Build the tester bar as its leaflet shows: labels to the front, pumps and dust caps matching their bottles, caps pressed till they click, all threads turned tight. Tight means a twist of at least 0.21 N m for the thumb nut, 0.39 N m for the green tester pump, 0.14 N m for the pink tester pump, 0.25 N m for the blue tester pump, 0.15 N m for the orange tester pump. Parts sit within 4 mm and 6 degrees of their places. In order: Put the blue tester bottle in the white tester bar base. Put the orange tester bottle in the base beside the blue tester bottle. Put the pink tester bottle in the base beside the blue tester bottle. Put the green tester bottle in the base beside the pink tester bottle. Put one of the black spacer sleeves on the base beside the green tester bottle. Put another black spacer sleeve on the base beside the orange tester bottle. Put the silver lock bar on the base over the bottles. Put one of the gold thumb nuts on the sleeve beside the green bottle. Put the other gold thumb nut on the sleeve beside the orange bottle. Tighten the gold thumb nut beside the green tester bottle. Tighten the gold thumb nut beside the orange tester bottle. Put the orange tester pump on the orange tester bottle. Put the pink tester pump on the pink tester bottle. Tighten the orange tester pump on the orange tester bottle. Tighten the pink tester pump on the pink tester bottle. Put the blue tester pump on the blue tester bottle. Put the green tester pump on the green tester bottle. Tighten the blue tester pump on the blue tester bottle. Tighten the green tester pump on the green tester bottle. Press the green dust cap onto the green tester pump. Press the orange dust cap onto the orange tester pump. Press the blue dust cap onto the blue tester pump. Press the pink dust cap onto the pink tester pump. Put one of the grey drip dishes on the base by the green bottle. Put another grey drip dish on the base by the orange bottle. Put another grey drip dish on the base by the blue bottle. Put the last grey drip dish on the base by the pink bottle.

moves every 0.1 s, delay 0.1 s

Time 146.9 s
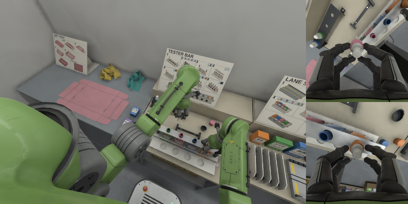C552 R579676305500600501600500491038t518473647i518527647m482526647r482474647e553615232 L535645342501600501532501405027t519521647i518477647m482489644r482510644e483602289

L512506454498462500500
L510512462499469500500
L506514475499479500500
R499500500 L502509488499490500500
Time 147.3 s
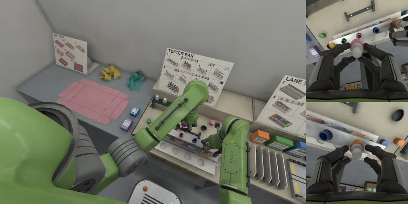C552 R579676305500600501600500491038t518473647i518527647m482526647r482474647e553615232 L539648325500600501573501432027t519521647i518477647m482489644r482510644e480607280

L500504497
L499501499499500500500
hold
hold
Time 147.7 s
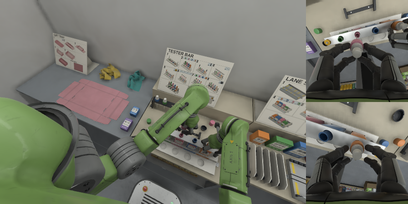C552 R578676305500600501600500491038t518473647i518527647m482526647r482474647e553615232 L539650323500600500577500436027t519521647i518477647m482489644r482510644e479607279

hold
L501505500
L503511501
L502520501
L501528500
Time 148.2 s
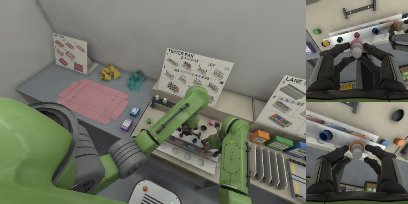C552 R578676305500600501600500491038t518473647i518527647m482526647r482474647e553615232 L540653324500600500577500436027t519521647i518477647m482489644r482510644e480609279

L499538499
L499542499
L499537499
L499526499
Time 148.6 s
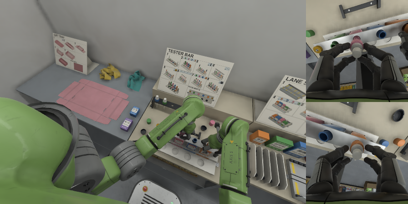C552 R578676305500600501600500491038t518473647i518527647m482526647r482474647e553615232 L540669323500600500577500436027t519521647i518477647m482489644r482510644e479616279

L499513499
hold
L500500499
hold
L499500499
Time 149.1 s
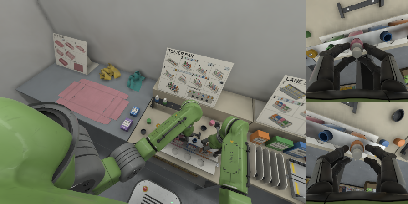C552 R578676305500600501600500491038t518473647i518527647m482526647r482474647e553615232 L540674324500600500577500436027t519521647i518477647m482489644r482510644e478619278

L499502499
L499504500
L499505500
L499505499
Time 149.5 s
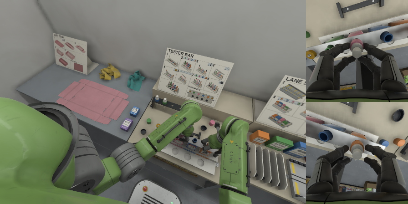C552 R578676305500600501600500491038t518473647i518527647m482526647r482474647e553615232 L540675324500600500577500436027t519521647i518477647m482489644r482510644e478620278

hold
hold
hold
R499500499500501500500t500505500i500494500m500495500r500505500 L499501499500501500500t500491497m500502499r500499499
R499500499500505500500 L498501500500505500500i500514496
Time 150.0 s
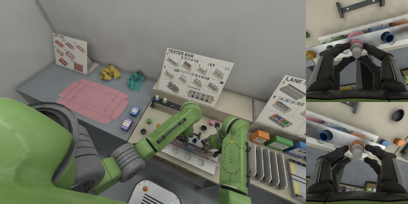C552 R578676305500600501600500490038t518473647i518527647m482526647r482474647e553615232 L540676324500600500577500436027t519520647i518477647m482489644r482510644e478620278

R497499500500514500500t500505500i500494500m500495500r500505500 L497500500500513500500r500499499
R495499501500524500500i500498499m500498500r500502500 L495500501500524500500t500490497i500516496r500499500
R493499502500538500500t500513495i500479492m500482493r500519493 L494501503500539500500m500501500r500499500
R492500503500550500500t500526488i500462480m500465482r500535482 L495501506500551501500
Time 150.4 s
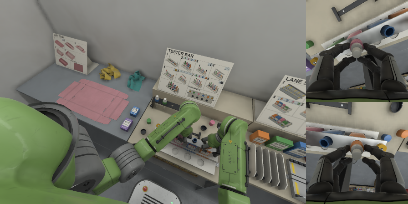C552 R577676306500600501594500466029t518478647i518523647m482521646r482479647e552616232 L539676324501600500558500419027t519520647i518477647m482491643r482509643e477621278

R493499505500557500500t500531484i500456474m500461476r500539476 L496501508500557501500i500514496
R494499506500558500500t500528486i500460478m500478487r500522487 L498501509500558500500t500491496i500513496m500499500r500501500
R495499508500557500500t500526489i500462481m500482491r500518491 L500501509500557500500t500492497i500511497m500498501r500502501
R497499508500558501500t500524490i500466484m500485493r500515493 L502501508501558500500m500497501r500503501
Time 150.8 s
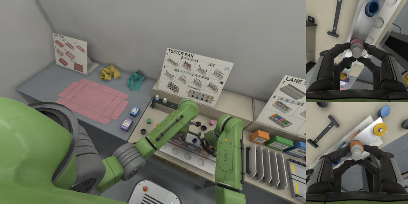C552 R575676308500600501540500409025t518480646i518521646m482505640r482495640e553620234 L538676328500600500482500402027t519521646i518477647m482491643r482508643e478623279

R499499509500558501500t500522491i500468485m500487494r500513494 L504500507501558500500t499490497i500514496m500501500r500499500
R501499508500558500500t500520492i500470487m500489495r500511495 L505500506501558500500t499487496i500518494m500505498r500495498
R502499508500557500500t501518493i500473489m500491496r500509496 L507501505500558501500t499486495i500520493m500507497r500493497
R504499507500557500500t501517494i500474490m500493497r500507497 L507501504500557501500i500519494m500505498r500495498
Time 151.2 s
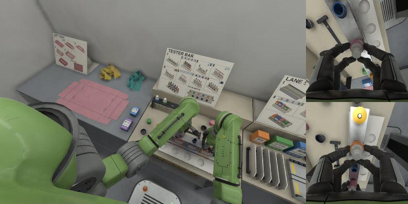C552 R575676312500600501460501409026t518479646i518521646m482506641r482494641e554624237 L540676331501600500415501447027t518520646i518478647m482492643r482507642e481626282

R506499506500558500500t501516495i500476491m500494498r500506498 L508500501500558500500t500488496i500517495m500502499r500498499
R507500505500558500500t500515495i500477492m500495498r500505498 L509500499501558500500i500516496m500501500r500499500
R507499503500558501500t500514495i500478492m500496498r500504498 L509501497501558500500t500489497i500515496m500499500r500501500
R508499501500558501500t500513496i500481493m500498499r500502499 L508501496501558500500i500514496
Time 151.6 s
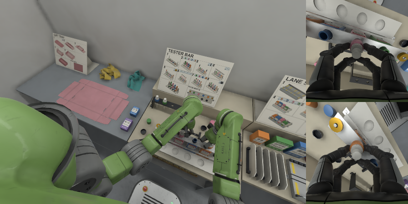C552 R577676314500600501405500468026t519479647i518521647m482506642r482494642e555627241 L544676331500600500404500527027t518521646i518478647m482493642r482507642e484627284

R509500498500558500500t500511496i500483494m500501500r500500499 L507501494500557500500t500490497m500499500r500501500
R508500497500557500500t500510497i500484495r500499501 L506501492500557500500i500513497m500499501r500502501
R508500495500558500500i500485496m500502501r500498501 L505501491500558500500i500512497m500498501
R507500494500558501500t500510497e502503499 L503501490500558500500t500491497r500502501
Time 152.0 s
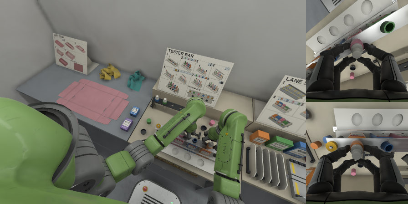C552 R581676314500600501413500549027t518479647i518521647m482508642r482493642e556631242 L547676329500600500455500589027t519521647i518478647m482491643r482508643e486629284

R505500492500557501500i500485495 L501501490500557500500i500511497
R504500491500557500500t500509497i500486495r500499500 L499501489500558499500m500498500r500502500
R502500491500558500500m500502500r500498500 L497501489500558499500
R500500491500558501500t500508498i500487496m500502501 L496501491500557500500i500512497m500499500r500501500
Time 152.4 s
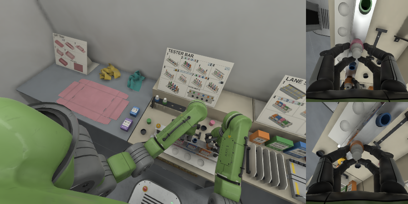C552 R583676311500600501477499597027t518479647i518521647m482509643r482491643e556633241 L547676325500600500536500593027t519521647i518477647m482490643r482510643e486632283

R498500490500558501500 L494501492500558500500t500489496i500516495m500503499r500497499
R497499491499558500500t500511497i500484495m500498500r500502500 L492501493500558500500t500487496i500518494m500506498r500494498
R495500491499558500500t500511496m500497498r500503499 L491501494500558500500i500519494m500506498r500494498
R493500493500556500500m500497499 L490501496500556500500i500517495
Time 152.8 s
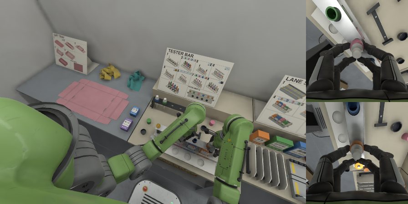C552 R583676307500600500557499582027t518479647i518521647m482509643r482491643e556637239 L544676323500600500593500537027t519520647i518478647m482492642r482507642e484635281

R493500495500547501500t500509497i500486495m500501500r500499500 L491501498500548500500t499489496i500515495m500501500r500499500
R495499496500535501500i500487496r500498501 L493501499500535500500t499490497i500513497m500498501r500502501
R497499497500520500500t500508497m500503501r500497501 L496501499500520500500t499491497i500511497m500496501r500504501
R498499499 Lt500492497i500510497m500496501r500504501
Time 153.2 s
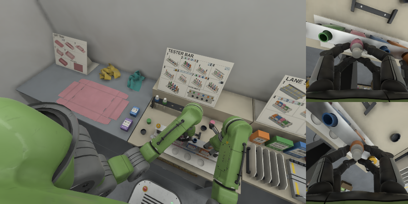C552 R581677305500600501594500534027t518479647i518522647m482509643r482491643e555640237 L541676322500600501597500477027t518521647i518477647m482492643r482507643e482638280

Rt500509497m500501500r500499500 Lt500493498i500509498m500496502r500504502
Rt500511497i500484495m500497499r500503499 Li500510498m500498501r500502501
Rt500509497i500487496r500504499 Li500511497m500501500r500499500
Rt500503499i500495499m500499500r500501500 L499500499t500498499i500504499
R500498499500498500500t500499500i500501500m500502501r500498501 L499499499499497500500t500501500i500499500m500501499r500499499
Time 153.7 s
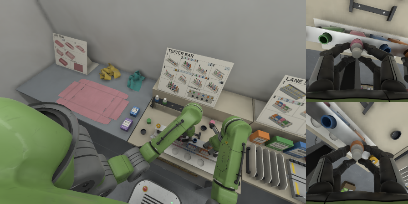C552 R580677305500600501595500532027t518479647i518522647m482508643r482492643e555640237 L541676322500600501596500473028t519521647i518477647m482488644r482511644e481638280

R501499500500488500500t500498500i500501500m500504501r500496501 L501500498499487500500t500501500m500499500r500501500
R503500501500474500500t500498500i500502500m500504501r500495501 L504500498500474500500t500501500i500498500m500497500r500503500
R504499503500459500500t500498499i500502499m500504500r500495500 L506499499500460500500t500502500i500498500m500496500r500504500
R505498505500449500500t500498500i500503500m500504500 L507499501500449500500t500503500i500497500m500496500r500504500
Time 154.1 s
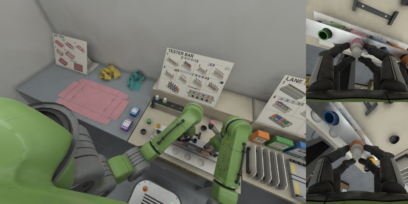C552 R581676306500600501587500549031t518476647i518523648m482511644r482489644e555640237 L542677322500600500600500492031t519522647i518475647m482488644r482511644e482637280

R505498507500444499500 L508498502500444500500i500498500
R504498507501442499500t500501500i500501500m500505501r500495501 L507498504500443500500t500501500i500501500m500493502r500507502
R501498508501442500500t500501500m500507502r500493502 L506498506500443499500i500502499m500493502r500508502
R499498508500443500500i500499500m500508503r500492503 L504498507501443499500m500493502r500508502
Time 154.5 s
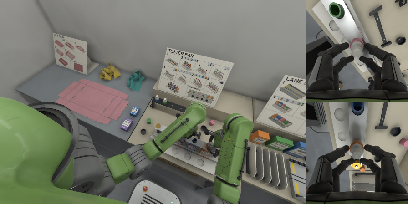C552 R583676308500600500528499596036t518474647i518526647m482515644r482485643e556636240 L545676323499600500577501563036t519525647i518473647m482484644r482516644e484633281

R497499508500443499500i500499499r500494502 L502498507500443500500t500499500m500495502
R495499508501443499500m500504501r500496501 L501499508500444500500m500497501r500503501e504495505
R493499507501442500500 L499499508500444500500r500502501
R493499505500443500500 L497499508500443500500m500499500
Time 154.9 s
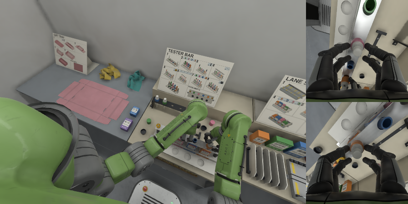C552 R583676312500600501448499586033t518475647i518525647m482523647r482477646e556633242 L547676326500600500506500600033t519525647i518475646m482477646r482523646e486630283

R492499504500443499500m500501500 L496499507500443500500
R491499502500443499500 L494499507500443500500
R490499500500442499500 L492499505501443500500
R490499499501442500500 L491499504501443500500
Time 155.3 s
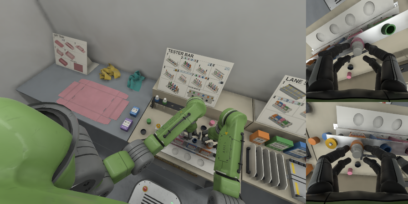C552 R580676314500600500402500520033t518475647i518525646m482524646r482476646e556630242 L546676330500600500431500573033t519524647i518475646m482476647r482524647e485627284

R490500496501443500500 L491500502500444499500
R491500495500443500500 L491500501500443499500
R493499494500443499500 L490500498500443500500e494497497
R494499492500443499500 L490499497500443500500
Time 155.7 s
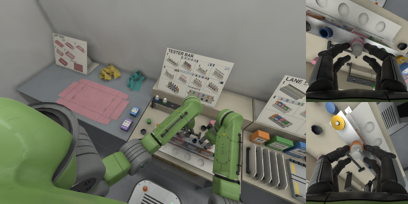C552 R576676313500600501419500441034t518475647i518525646m482524646r482476646e555627240 L543676331500600500400500499033t519524647i518475646m482476647r482524647e483624283

R495500491500442500500 L491500495500443500500
R497501490500442500500 L493500493500443500500
R499500490500443500500 L494500492500444500500
R501501490500445499500 L496500492500445500500
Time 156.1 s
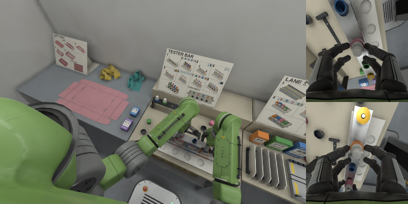C552 R574677310500600500489500401034t518475647i518525646m482524646r482476646e553625236 L539677330500600500433500426033t519524647i518475646m482476647r482524647e480623281

R502500492501453500500 L497500492500453500500
R502500494500464500500 L498500493500465500500
R501499497500480500500 L499500496500480500500
R500500498500493500500
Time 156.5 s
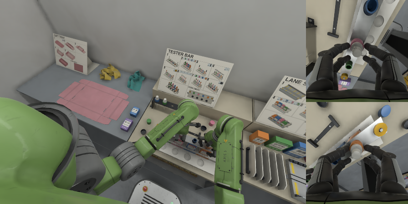C552 R575677307500600501554501416034t518475647i518525646m482524646r482476646e553622234 L538677327500600500493500400033t519524647i518475646m482476647r482524647e478620279

hold
hold
hold
hold
R499499500500502500500t500505500i500496500m500495500r500504500 L499500499500502499500t500494500i500505500m500505500r500495500
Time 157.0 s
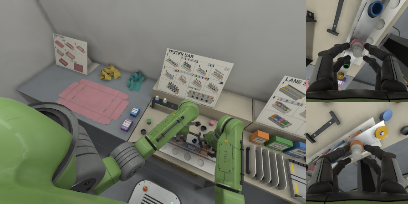C552 R575677307500600501559501420034t518475647i518525646m482524646r482476646e553622233 L538677327500600500499500400033t519524647i518475646m482476647r482524647e478619279

R499499500500505500500 L499500500500505499500
R498499501500513500500t500505500i500496500m500495500 L499500502500513500500m500505500r500495500
R497500503500524500500t500507498i500491498m500492498r500508498e500499503 L500500503500524500500t500493497i500510497m500508497r500492497e503508503
R497500506500539500500t500520491i500472488m500474488r500525489 L501500505500538500500t500482492i500527489m500523490r500477490
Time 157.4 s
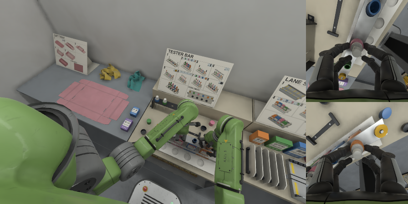C552 R575677307500600501552501415030t518478647i518524647m482520647r482480646e553622234 L538677327500600500491500400029t519521647i518476647m482480647r482520647e478620279

R498500507500550500500t501530484i500458476m500462477r500538478 L503500507501550500500t500476488i500535483m500530484r500470484
R499500508500556500500t501526487i500463481m500474485r500526485 L505499507501556500500t500479491i500531486m500520490r500480490
R501499508500558500500t500521490i500468485m500487493r500514493 L506499506500557500500t500480492i500529488m500510495r500489495
R503499508500558500500t500518493i500472489m500491496r500510496 L507499504500557500500t500483494i500526490m500507498r500492498
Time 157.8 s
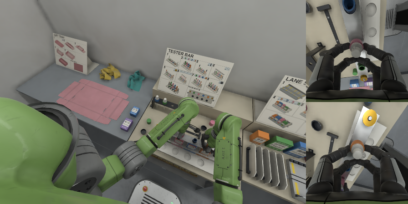C552 R574677310500600501489501401025t519481646i518522646m482505640r482494640e553623236 L539677330500600500432500427025t519519646i518478646m482495640r482505640e480622281

R504499507500558500500t500516494i500475490m500493497r500508497 L508499502501557500500t500485495i500523492m500505499r500494499
R505499505500558500500t500515494i500476490m500494497r500507497 L508499500501557500500t499486495i500521493m500504499r500496499
R507499504500558500500t500514495i500478492m500495498r500505498 L508499499500557500500t499488496i500518494m500502499r500499499
R508499502500557500500t500514495i500479492m500496498r500504498e502503506 L508500497500557500500t500490497i500515496m500499501r500502501e507509503
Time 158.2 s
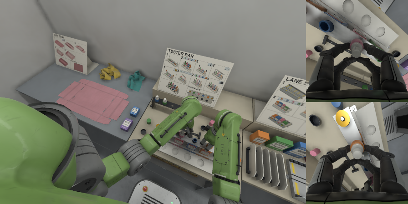C552 R576677314500600500419500442026t518480646i518522646m482505641r482494641e554627240 L542677331500600500400500500026t519520647i518478647m482494642r482506642e483624283

R508499500500557500500t500513495i500480493m500497499r500503499 L508500495500557500500t500492497i500513496m500496501r500504501
R508499498500557500500i500481493 L506499493500557500500t500492498i500511497m500495502r500504502
R508499497500558500500m500497499r500503499 L505500492500557499500t500493498i500510497r500504501
R507500495500558500500 L504500491501557499500t500492498i500511497r500502501
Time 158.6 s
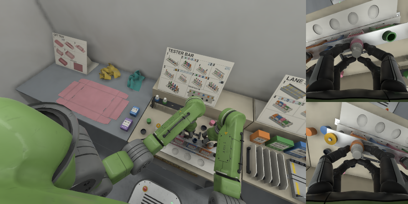C552 R580676314500600500402500520027t518479646i518522646m482506641r482493642e556628242 L546676330500600500432500573027t519521647i518477647m482491643r482509643e485627284

R506500494500557500500 L502500490501556500500
R505499493500557500500 L500500490500557500500
R504499491500557500500 L498500490500557500500
R502499490500558500500 L496500491500557500500
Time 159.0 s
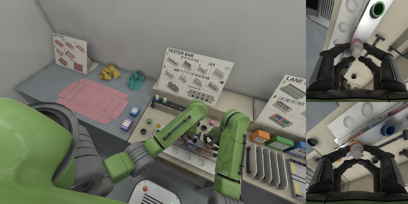C552 R583676312500600500449500586027t518479646i518522646m482506642r482493642e556632242 L547676326500600500507500600027t519521647i518478647m482488644r482511644e485629282

R500499490500558500500 L495500491500556500500
R498500491500557500500 L493500492500556500500t500493498i500510497m500499500r500501500
R496500491500557500500 L492500494500557500500
R494499492500557500500 L491500496500557500500i500509497
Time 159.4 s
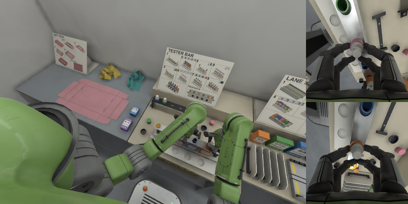C552 R583676308500600500529500596027t518479646i518522646m482506642r482493642e556636239 L545676323500600500578500563027t519521647i518478647m482488644r482511644e483633281

R493499493500556500500 L490500497501555500500i500510497
R494499495500547501500e498503496 L491500498501547500500t499492498i500511497m500501500r500499500
R495500496500535501500 L494500500500535500500t499491497i500512496m500502499r500498499
R496499497500520500500 L496500500500519500500i500513496
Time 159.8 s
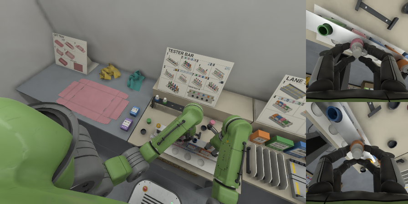C552 R581676306500600500588500548027t518479646i518522646m482506642r482493642e555639237 L542676322501600501600499491027t519521647i518478647m482488644r482512644e481636279

R498499499e500500500 L498500499500507500500t500491497i500512497e502504502
L499500499i500511497
hold
Rt501510497i500486496m500498499r500502499 Lt500494498i500509497
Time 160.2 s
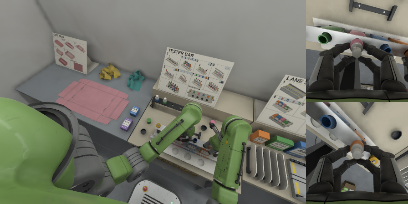C552 R580676305500600500595500532027t518479646i518522646m482506642r482493642e555639237 L541676322501600500596499474027t518521647i518477647m482489643r482510643e481637279

Rt500503499i500495499m500499500r500501500 L499499499t500498499i500503499
R499498499500498500500t500499500i500501500m500501500r500499500 L499498499500498500500t500501500i500499500m500499500r500501500
R501498500500488500500t500499500i500501500m500501500r500499500 L501499499500488500500t500501500i500499500m500498500r500502500
R503499501500474500500t500498500i500502500m500502500r500498500 L504499499500474500500t500502500i500498500m500497500r500503500
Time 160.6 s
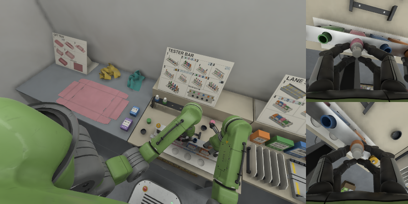C552 R580676305500600500594500533029t518478647i518523646m482507642r482493642e555639237 L541676322501600500597499475029t518522647i518477647m482489643r482510643e481637279

R505499503501459500500t500498500i500502500m500503500r500497500 L506499499500460500500t500502500i500498500m500497500r500503500
R505499505501449500500t500498499 L507499500500449500500t500503500i500497500m500496501r500504501
R504499506500444499500t500499500m500503501r500497501 L507499502500444500500m500496501r500504501
R503498507500443499500t500501500i500499500m500510503r500491503 L507498505500443500500i500499500m500495501r500506501
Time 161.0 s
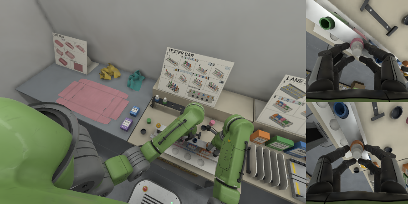C552 R582676307500600501564500576034t518476647i518525647m482509642r482490642e555637238 L544676322500600500596500527034t518524647i518474647m482486643r482514644e482634280

R501498508500442500500t500500501m500512504r500489504 L506498506500443499500t500500499i500502500m500494502r500507502
R500498509500443500500m500511503r500490503 L505498507500444499500m500494502r500507502e505494505
R497499508500443500500m500507502r500493502 L502499507500443499500t500499500m500495502e504496505
R495499508501443500500 L501499508500443500500m500496501r500503501
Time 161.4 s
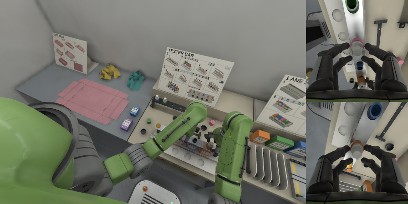C552 R583676310500600500487500599033t518475647i518525647m482520645r482480646e556633241 L547676325500600500546500589035t518525647i518474647m482480645r482521646e485631282

R494499506501442500500 L499499508500443500500
R493499505501443499500m500501500 L498499508500444500500
R491499504500443499500m500501500r500499500 L495499507500444499500r500501500
R490499502500442500500 L493499506500443499500
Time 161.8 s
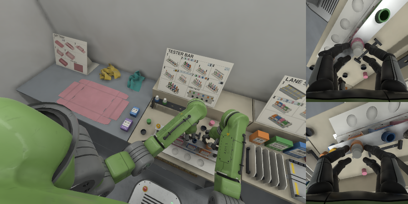C552 R581677313500600500418500558033t518475647i518524647m482523646r482477646e556631242 L547677328500600500466500594033t518525647i518475647m482476646r482524646e486629283

R490499500500443500500 L492499505500443500500
R490500498501443500500 L492499504500443500500
R491500497501443500500 L491499502500444500500
R491499495500442500500 L490500501500443500500
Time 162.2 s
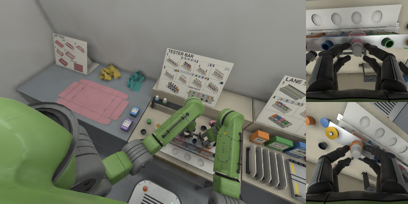C552 R578677314500600500402500479033t518475647i518524647m482524646r482476646e555628241 L544677331500600500408500539033t518525647i518475647m482476646r482524646e484626283

R492499493500442499500e499496498 L490500499500443499500e493497497
R494499492500443499500e498501497 L491500497500443499500e493498496
R496500491500443500500 L491500495499443500500
R497500490500443500500 L492500493499443500500
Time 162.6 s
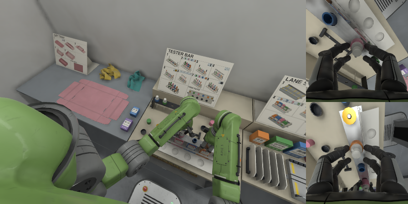C552 R575677312500600500450500413033t518475647i518524647m482524646r482476646e554627239 L541677331501600500409501460033t518525647i518475647m482476646r482524646e481624282

R499501490501443500500 L494500492500444500500
R500501490501444500500 L496500491500445500500
R501500492500453500500 L497500492500454500500
R502500494500464500500 L498500494500465500500
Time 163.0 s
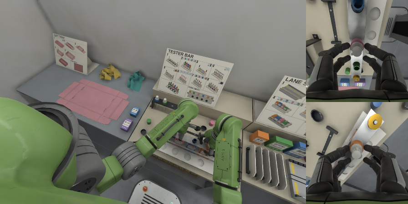C552 R574677308500600501529501404033t518475647i518524647m482524646r482476646e553625234 L538677328500600500466500406033t518525647i518475647m482476646r482524646e478621279

R502500497500480500500 L499500497500480500500
hold
hold
R499499499
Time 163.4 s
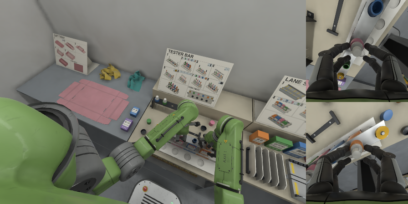C552 R575678307500600501559501420033t518475647i518524647m482524646r482476646e553623234 L538678327500600500499500400033t518525647i518475647m482476646r482524646e477619279

hold
hold
hold
R499499499
hold
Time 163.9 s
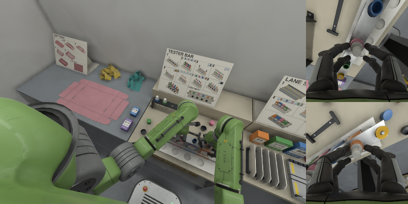C552 R575677307500600500559501419033t518475647i518524647m482524646r482476646e553623233 L538678327500600500499500400033t518525647i518475647m482476646r482524646e477619279

hold
R499500499500501500500t500506499i500495500m500496500r500505500 L499500499500501500500t500494499i500506499m500504500r500495500
R499500499500504500500 L499499499500505500500i500506499
R498499501500513500500t500503499i500495500m500496500 L500499501500513500500t500495500i500505500m500504500
R498499503500524500500t500507498i500490497m500492498r500508498 L501499503500524500500t500493498i500510497m500508497r500492497
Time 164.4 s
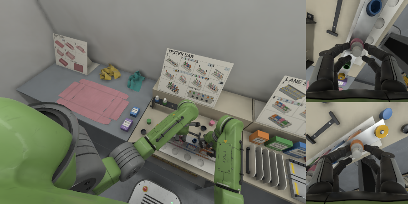C552 R575677307500600500555500417029t518478647i518523647m482521646r482480646e553623233 L538678327500600500494500400029t518522647i518477647m482479646r482521646e477620279

R497500506500539500500t501520492i500471487m500475489r500525488e501498506 L501500505500538500500t500480491i500529487m500526488r500475488e504510505
R498500508500550500500t501531485i500458476m500462478r500538478e501496503 L503500507500550500500t500470484i500543476m500538478r500463478e506510506
R499499508500556500500t501528487i500462479m500472484r500528484 L505500507500556500500t500474487i500537480m500525486r500474486
R501499508500558500500t500526489i500465483m500483492r500517492 L506499506501557500500t500477490i500535484m500515493r500484493
